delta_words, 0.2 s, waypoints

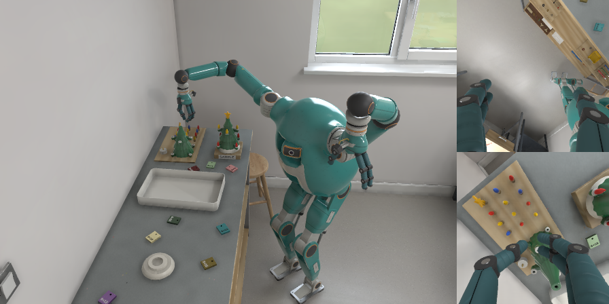R -252 1013 1897, 3 100 -2, 79 -3 -62, 15, tips 0 -17 146, 12 15 147, -12 15 147. L 358 746 1014, 0 100 0, -55 0 84, 126, tips 0 75 145, 12 -74 147, -12 -74 147. Base. Camera 1180, -1 55 84, 100 3 0

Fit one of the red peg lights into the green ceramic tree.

R left 10 down 38 away 8 tipaway 0 close 1t500500500i500500500m500500500 L right 0 B500500500
